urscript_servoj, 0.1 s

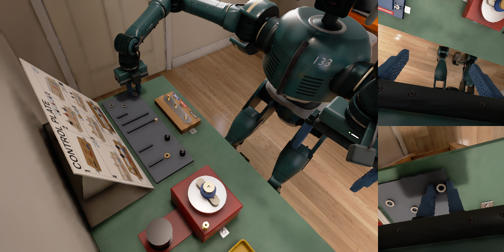R joints 103 74 -110 98 -87 82 -61, 434 -424 20, 0 0 -100, -99 11 0, 21. L joints 149 42 -123 97 -48 97 -135, 403 223 295, 0 0 -100, 0 -100 0, 110. Torso joints 256. Base. Camera 762 209 678, -45 -44 -78, -74 67 5
servoj([1.8006, 1.2901, -1.9226, 1.7047, -1.5246, 1.4340, -1.0614]) # right
rq_move(207) # right
servoj([2.6020, 0.7303, -2.1429, 1.6973, -0.8444, 1.6905, -2.3509]) # left
rq_move(0) # left
set_torso([0.256])
set_base([0.000, 0.000, 0.0000])

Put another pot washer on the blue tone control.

servoj([1.7992, 1.3070, -1.9231, 1.7282, -1.5296, 1.4374, -1.0551]) # right
servoj([2.6021, 0.7293, -2.1426, 1.6969, -0.8442, 1.6907, -2.3505]) # left
